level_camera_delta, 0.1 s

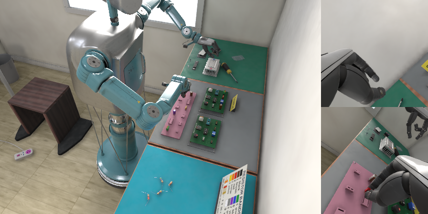R 133 961 1035, 3 100 7, 50 -7 86, 0, tips 15 39 124, 17 52 126, 7 45 63. L 330 858 1278, 53 80 -30, -69 60 39, 7, tips 15 -31 124, 15 -63 125, 6 -44 74. Base. Camera 1020, 0 72 70, 100 0 0

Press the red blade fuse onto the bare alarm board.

R530496457500533499500t501512496i502487495m500500500 L500500500500500500501t500499500i500500500m500500500 B500500500
